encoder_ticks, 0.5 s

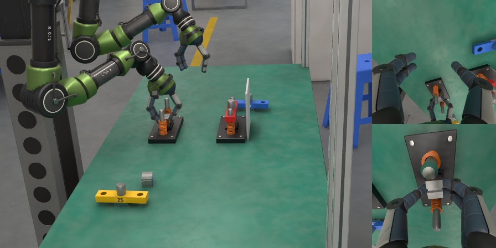R joints -55 -18 120 -32 -75 -124, 303 7 54, 2 5 -100, -100 -3 -2, 24, tips 0 -20 144, 12 21 147, -12 21 146. L joints 17 -20 137 26 -85 143, 362 260 142, 0 0 -100, 91 -42 0, 70, tips 0 44 145, 12 -43 147, -12 -43 147. Torso joints 669. Base. Camera 717 -1691 794, -18 90 -40, 98 17 -7
1418,1840,3414,1689,1194,633,24,0,-20,144,12,21,147,-12,21,146,2247,1815,3606,2339,1081,3673,70,0,44,145,12,-43,147,-12,-43,147,669,0,0,2048

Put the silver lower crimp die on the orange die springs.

1417,1831,3410,1686,1205,642,9,0,3,135,12,0,139,-12,1,139,2247,1815,3607,2339,1081,3673,70,0,44,145,12,-43,147,-12,-43,147,669,0,0,2048
